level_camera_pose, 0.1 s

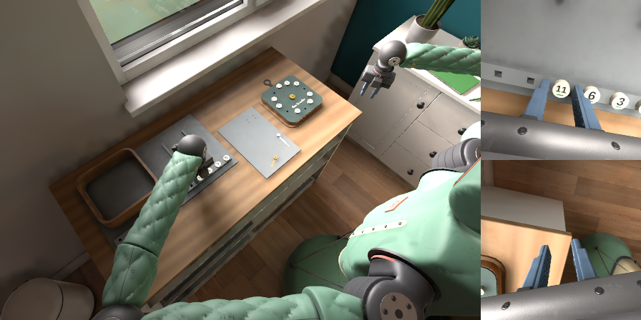R 552 878 805, 0 100 0, 92 0 -40, 30. L -138 934 436, 0 100 0, 74 0 67, 33. Base. Camera 968, 1 88 48, 100 -1 0
R638719451500600500592500460030 L465734359500600500574500567033 B500500500

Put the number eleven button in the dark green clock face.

L465734359500600500574500567000
